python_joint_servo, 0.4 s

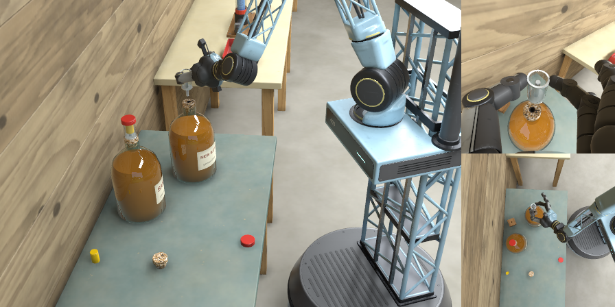R joints 52 21 46 138 66 -68 57, 579 -312 392, 39 -84 -38, -90 -43 1, 31, tips 0 -28 175, 30 95 176, 0 26 177, -30 95 176. Torso joints 481. Camera 865 1389 1254, -20 -80 -57, -96 26 -3
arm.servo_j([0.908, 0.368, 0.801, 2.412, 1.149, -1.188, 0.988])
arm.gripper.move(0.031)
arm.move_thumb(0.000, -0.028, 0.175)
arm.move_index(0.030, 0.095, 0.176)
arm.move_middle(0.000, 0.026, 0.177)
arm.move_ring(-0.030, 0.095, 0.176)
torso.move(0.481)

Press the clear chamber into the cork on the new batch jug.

arm.servo_j([0.870, 0.398, 0.800, 2.423, 1.157, -1.233, 1.015])
arm.gripper.move(0.016)
arm.move_thumb(0.000, -0.015, 0.171)
arm.move_middle(0.000, 0.007, 0.171)
arm.move_ring(-0.030, 0.095, 0.177)
